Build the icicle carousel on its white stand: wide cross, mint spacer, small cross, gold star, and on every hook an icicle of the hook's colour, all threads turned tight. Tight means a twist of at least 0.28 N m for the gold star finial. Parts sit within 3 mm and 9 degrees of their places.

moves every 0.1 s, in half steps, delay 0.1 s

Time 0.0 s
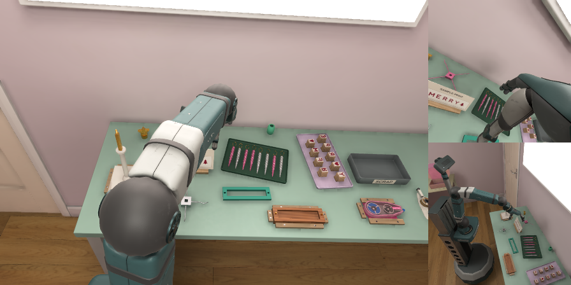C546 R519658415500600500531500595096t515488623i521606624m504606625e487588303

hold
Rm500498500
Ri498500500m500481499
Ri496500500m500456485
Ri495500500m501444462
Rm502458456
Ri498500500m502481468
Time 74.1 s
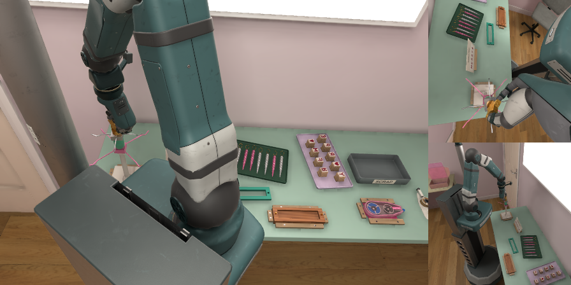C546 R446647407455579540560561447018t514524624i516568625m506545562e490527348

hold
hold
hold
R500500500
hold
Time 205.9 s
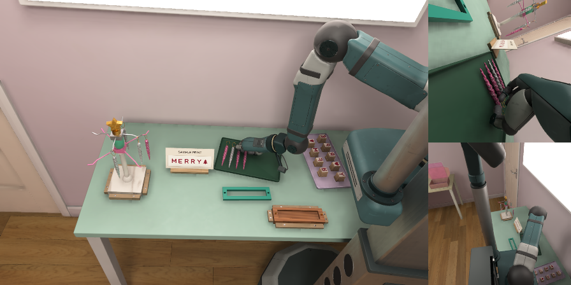C546 R548717450488587548403479513000t518536607i519559608m507543574e583587425

Rt500498499i500498499
Rt501500498i501497498m500500497
hold
Rt500503499i500497499m500500497
Rm500500497
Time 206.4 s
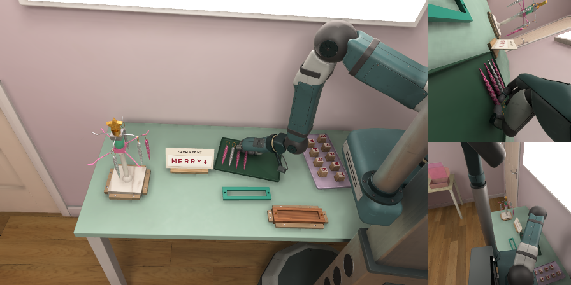C546 R548717450488587548403479513001t518534606i519557608m507543571e583587425

Rm500500497
Rm500500497
R504500500498500498500
R510498499497500492500
R518496498493500485500
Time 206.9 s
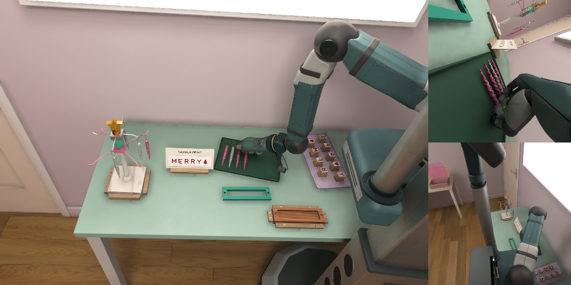C546 R548716450489588547403481513001t517535606i518557608m507543567e583585425

R524498496490500481500
R524500496490500479500
R520500500492498481500
R514500499493500487500
hold
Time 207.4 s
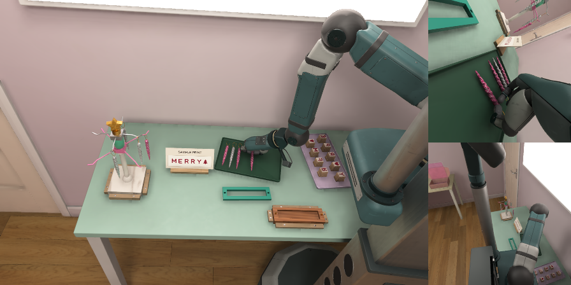C546 R554716449504592540401498514000t517535606i518557608m507543567e586579425

hold
hold
Rt500502499i500498499
Rt500501500i500499500
Rt500498500i500502500
Rt500495500i499504500
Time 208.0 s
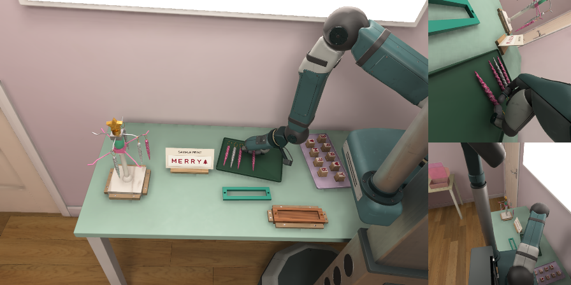C546 R555716449505592539401499514000t517535606i518557608m507543567e586578425

hold
R502500500t500499500i499504500m500500503
Rm500500505
Rm500500505
Rm499500504
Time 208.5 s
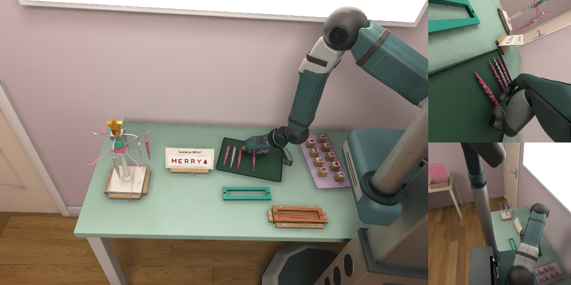C546 R555716449505592539401499514005t517532606i518562608m507543571e586579425

hold
R500502500
R500506500
R502506500
Rm500501501
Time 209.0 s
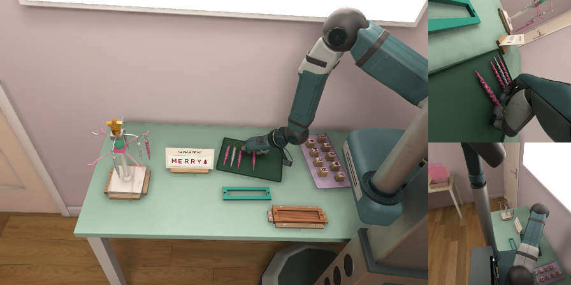C546 R555717449505592539401499514005t517532606i518562608m506543573e585579425

hold
Ri500500499
hold
hold
R500500500
hold
hold
R500502500
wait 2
Rt500505500i500496500
hold
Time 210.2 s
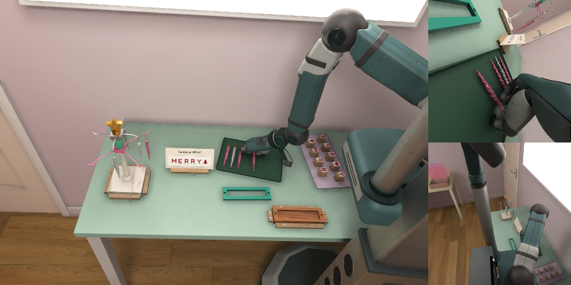C546 R555718449505592539401499514006t517532606i518563607m506544574e585580425

Ri500496500
Rt501500500
Rt500498499m500500499
Rt501500498i501497498m500500497
Ri500498499
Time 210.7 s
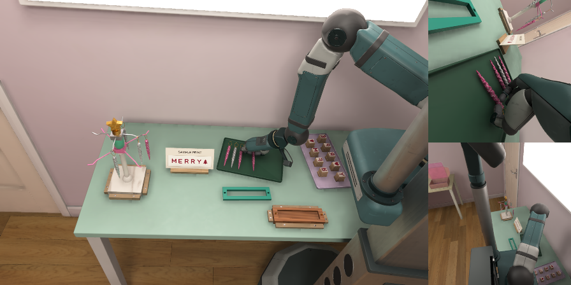C546 R555717449505592539401499514002t517535606i518559607m506544574e585580425

Rt500503499i500497499m500500497
Rt500502500i500498500m500500497
Rt500501500i500499500m500500497
Rm500500497
hold
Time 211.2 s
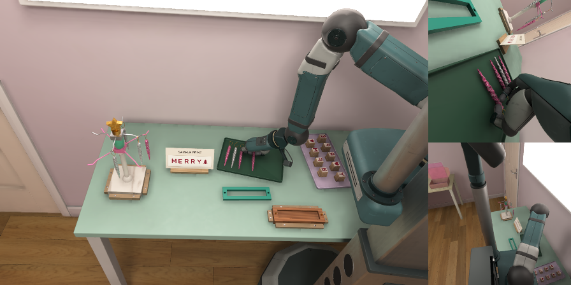C546 R555718449505592539401499514001t518535606i518558607m506544569e585580425

R500488500
R500474500
R496460496502496500500
R491452491506492501500
R478446480512486505500
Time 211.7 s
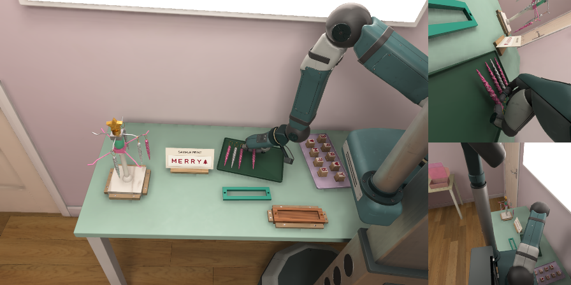C546 R554711449504591540401499512001t518535606i518558607m506544567e587573423

R465448469517478508500
R457456462521474510500
R453466462523474512500
R454472460523474512500
R454476460523474510500
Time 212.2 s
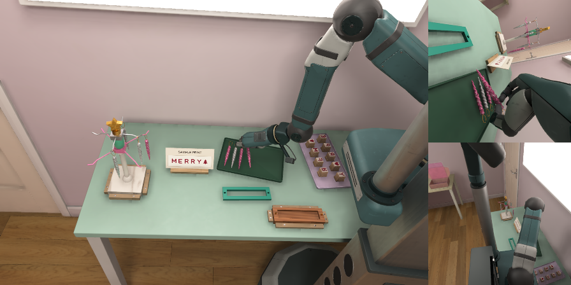C546 R543699440487582555401491490001t518535606i518558607m506544567e584568414

R452478457523474510500
R452478457523476512500
R452480455525476512500
R450480455525476512500
R450480455525476512500
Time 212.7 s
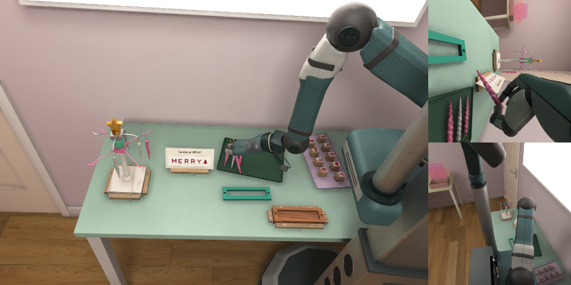C546 R530692430465566567408486465001t518535606i518558607m506544567e579571405

R450480455527478515500
R448480453527478515500
R446478453527480513500
R446478453527480515500
R446480451529482515500
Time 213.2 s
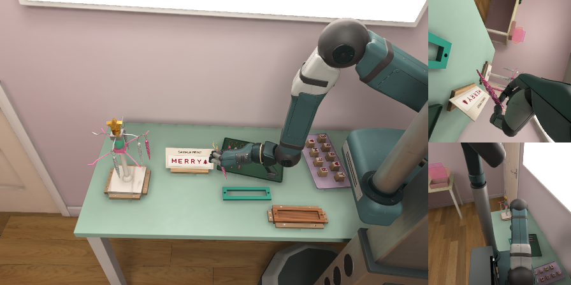C546 R515685418444543571419487443001t518535606i518558607m506544567e574576396

R446482451529482515500
R446482451529484515500
R445480449529484517500
R443482448528486519500
R442484450528488519500
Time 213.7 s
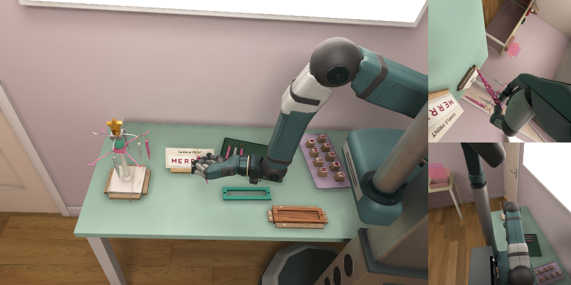C546 R499679405429514569430493429001t518535606i518558607m506544567e570583388

R442484450530488519500t499502500i500498499m500500501
R443484448530490519500m501500500
R441486448528492519500i501497499m500500499
R438488450528494521500
R436490454528496521500
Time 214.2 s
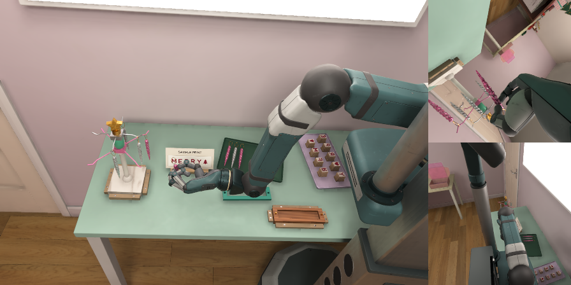C546 R482674392423482562437502423001t517535606i519558607m506544567e567595380

R437498464527498517500t500503499i500497498m500501499
R442506478521502514500t501503499m500501498
R454512496511502509500
R471516509504502502500
R487512509
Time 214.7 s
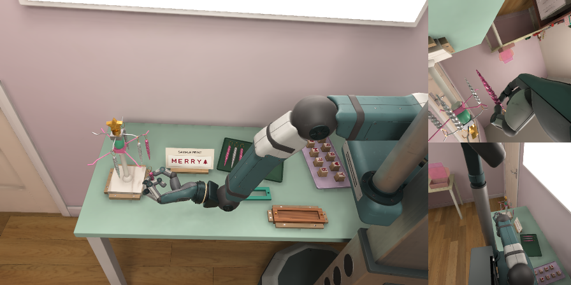C546 R467674387428461557436508424001t518535606i518558607m506545565e566610378

R496504502500500500500
Rt500501499i501498499m500500501
Rm500499502
Ri500498499
Rt500502500m500500502
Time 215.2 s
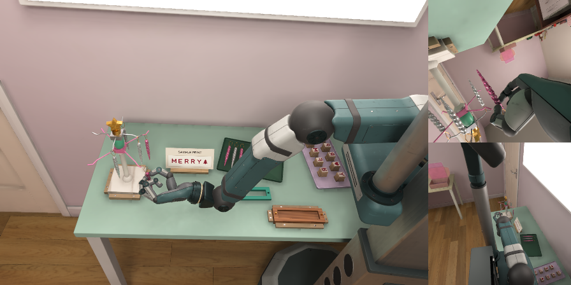C546 R466675387428461557436508424001t518535606i519558607m506544566e566611378

hold
hold
R491508511500502500500
R482514520
R482516520500504500500
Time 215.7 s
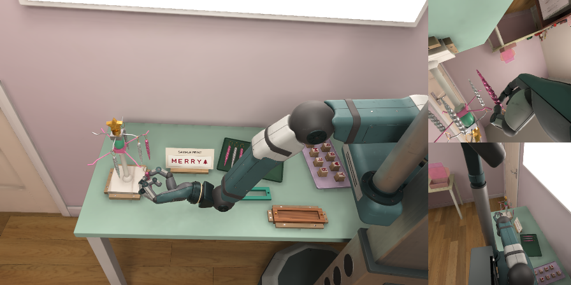C546 R465676389428461558435508425001t518535607i518558607m506544567e566614379

R486514517
R489510513
R489510511
R489510511500502498500
R489512511
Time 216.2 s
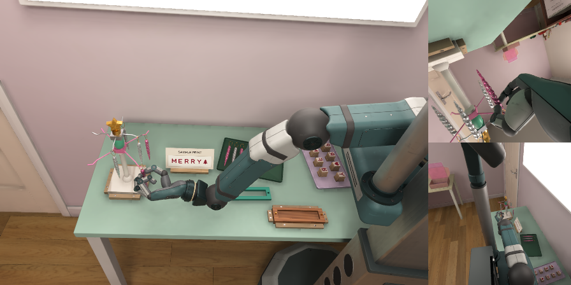C546 R461679393430461559433508426001t518535607i518558607m506544567e567620381

R491512509
R493512507
R496508504500500500500
hold
R502500500
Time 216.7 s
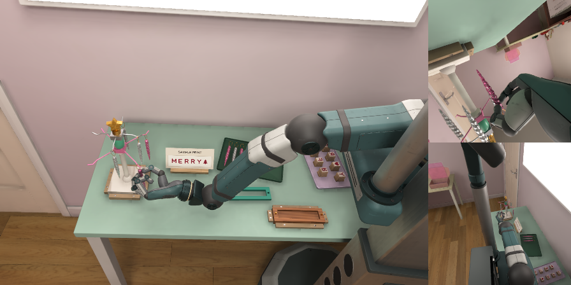C546 R459682395430461560433509427001t518535607i518558607m506544567e567624382

hold
hold
hold
Rt500501500i500499500
Rt499500500i500499500
Rt500498500i500502500
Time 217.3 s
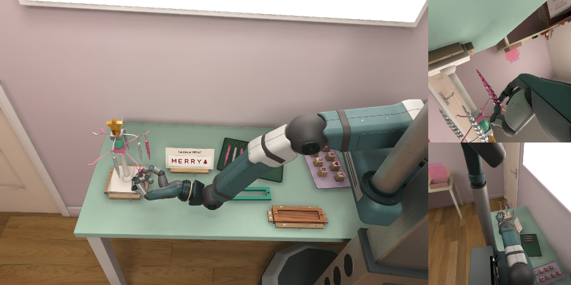C546 R459682395430461560433509427002t518535607i518558608m506544567e567624382

Rt500496501i499504499
hold
Rt500498500m500500501
Ri500501501m500500502
Rm500501503
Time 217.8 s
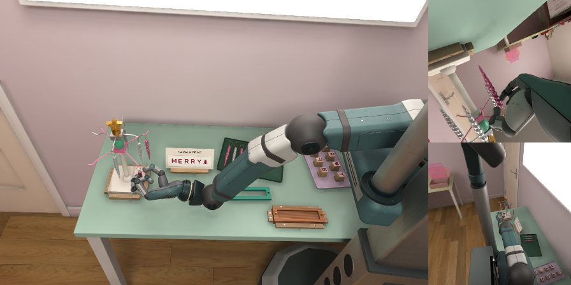C546 R459682395430461560433509427007t517531607i518562607m506544568e567624382

R504502496m500500502
R511506491m500500502
R519510486500498500500m500500502
R524512480m500500502
R526514476500496502500m500500502
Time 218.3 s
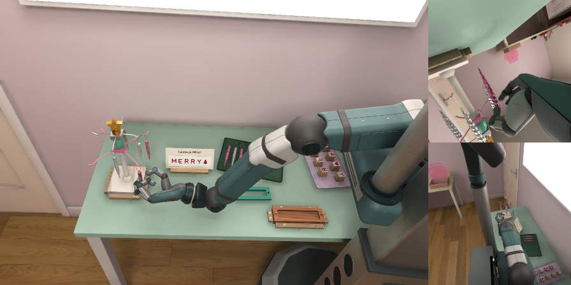C546 R463684392429461559434509426008t517531607i518563608m506545572e567623380

R528514477500496502500
R522512484m500500502
R511504493
Rm500499501
R500500500500500500500
